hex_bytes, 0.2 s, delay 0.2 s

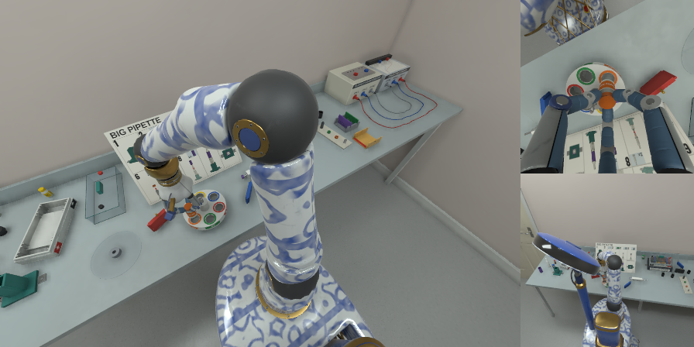R -229 556 311, 1 100 1, -92 0 38, 20, tips 0 -18 146, 15 9 146, -16 10 146. Base. Camera 1495, 0 78 62, 100 0 0

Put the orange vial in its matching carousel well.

7FE80480B800800800F6C800800800800800800800800800800800800
